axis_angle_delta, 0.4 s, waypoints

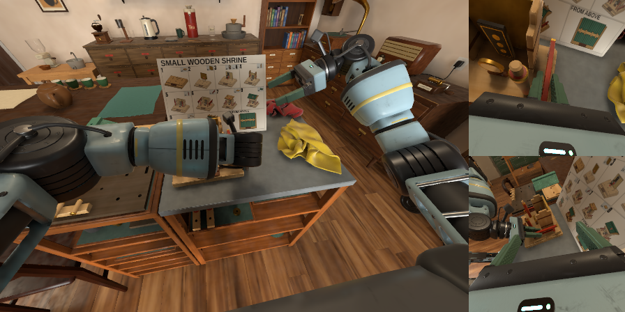R 657 -218 1027, 14 88 -45, 99 -16 -1, 110. L 616 -78 863, 76 2 -64, 3 -100 0, 17. Base. Head -10 46. Camera 218 -14 1232, 68 -12 -72, -17 -98 0

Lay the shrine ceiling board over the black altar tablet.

right position: 0.0 0.0 0.0; rotation: -0.48 -0.11 -0.87 0.5
left position: 0.1 0.2 7.6; rotation: -0.09 -0.97 -0.22 0.3; gripper: 2.2
base: 0.0 0.0 0.0
